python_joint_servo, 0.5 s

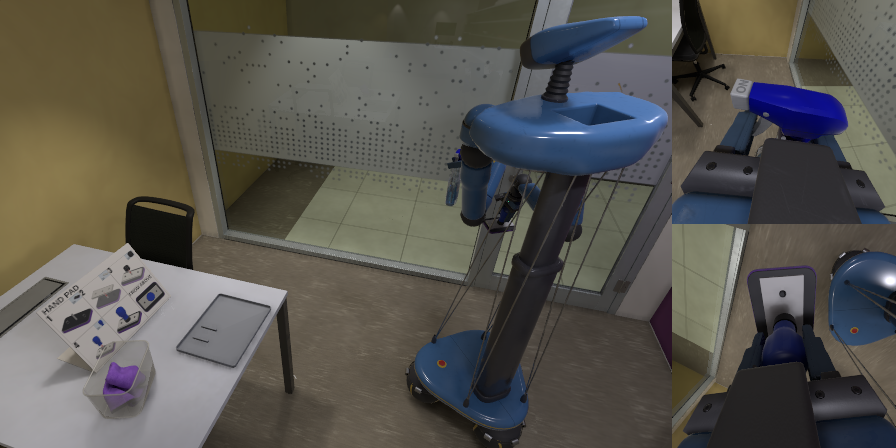R joints 6 -26 131 0 -91 84, 325 -242 205, 25 -2 -97, -97 -1 -25, 46. L joints -55 17 113 -74 -109 53, 472 9 466, 70 59 -41, 64 -77 0, 62. Torso joints 801. Base. Camera -958 1108 1281, 78 -28 -56, -34 -94 0
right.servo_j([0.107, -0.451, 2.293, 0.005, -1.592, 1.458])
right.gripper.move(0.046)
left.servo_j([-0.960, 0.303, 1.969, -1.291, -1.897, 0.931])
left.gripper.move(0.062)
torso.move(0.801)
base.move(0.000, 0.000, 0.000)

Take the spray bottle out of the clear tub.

right.servo_j([0.103, -0.453, 2.296, 0.003, -1.592, 1.462])
right.gripper.move(0.036)
left.servo_j([-0.960, 0.301, 1.974, -1.291, -1.897, 0.929])
left.gripper.move(0.060)
base.move(0.002, -0.016, -0.018)
